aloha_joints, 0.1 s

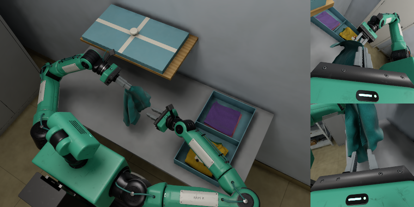R joints 107 69 -104 136 137 -24 -44, 426 -93 297, 13 93 -35, 99 -14 -1, 27. L joints 77 43 -45 124 112 -60 -156, 439 28 415, 1 -91 -42, -85 -23 48, 2. Torso joints 584. Base. Camera -51 -509 1452, 39 32 -86, 52 -85 -8
[1.344, 0.752, -0.792, 2.161, 1.951, -1.045, -2.731, 0.02, 1.875, 1.199, -1.815, 2.367, 2.385, -0.412, -0.765, 0.24, 0.584, 0.000, 0.000, 0.000]

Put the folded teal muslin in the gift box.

[1.344, 0.753, -0.791, 2.162, 1.952, -1.044, -2.731, 0.00, 2.052, 1.152, -1.957, 2.408, 2.201, -0.318, -0.490, 0.22, 0.584, 0.000, 0.000, 0.000]
